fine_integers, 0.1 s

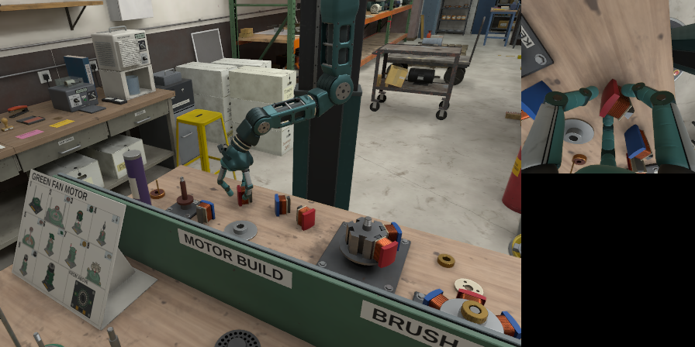R 230 -261 805, 0 0 -100, -30 95 0, 43, tips 0 -26 152, 28 16 152, -27 16 153. Base. Camera 1159 -12 1383, -87 -17 -47, -17 98 -3
22956,-26145,80483,4796,-31016,49,4297,0,-2583,15239,2764,1596,15245,-2737,1580,15258,0,0,0

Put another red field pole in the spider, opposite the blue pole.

22945,-26137,80488,4798,-31016,55,4047,0,-2083,15239,2827,1659,15238,-2760,1620,15268,6,0,-2
